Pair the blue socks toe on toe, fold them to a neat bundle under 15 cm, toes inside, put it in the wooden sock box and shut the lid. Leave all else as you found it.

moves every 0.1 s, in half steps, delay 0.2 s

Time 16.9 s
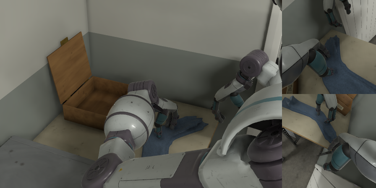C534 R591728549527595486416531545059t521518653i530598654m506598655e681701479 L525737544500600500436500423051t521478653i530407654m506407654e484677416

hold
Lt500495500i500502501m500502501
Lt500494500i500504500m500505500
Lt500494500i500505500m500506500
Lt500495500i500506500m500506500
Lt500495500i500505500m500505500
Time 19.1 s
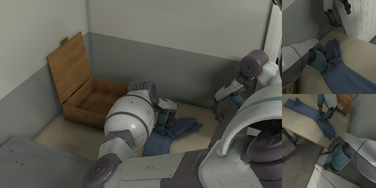C534 R591728549527595486416531545059t521518653i530598654m506598655e681701479 L526737544500600500436500423004t521459654i529434655m506436656e484677416

Lt503467488i499518491m501510494
Lt504462484i499522489m501513493
hold
hold
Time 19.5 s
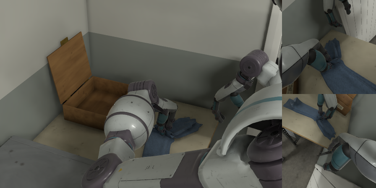C534 R591728549527595486416531545059t521518653i530598654m506598655e681701479 L525737544500600500436500423001t521457654i528436655m505436655e484677416

Lt505464485
L499498498e494494500
L499480498e487488500
L498458501t505463485e484482501
L500440500e482476502
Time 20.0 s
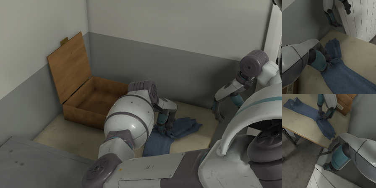C534 R591728549527595486416531545059t521518653i530598654m506598655e681701479 L525737544500600500436500423000t521457654i529436655m504436655e484677416

L502428499
L503414503
L506406506
L507404508
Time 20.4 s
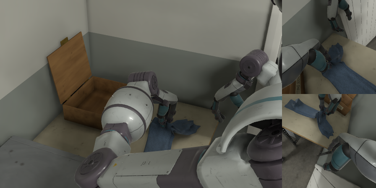C534 R591728549527595486416531545059t521518653i530598654m506598655e681701479 L525726544500600500436500423000t521456654i529435655m504436655e480672417

L509406510
L510408511e487454523
L513412513e483444526
L512414517e474420530
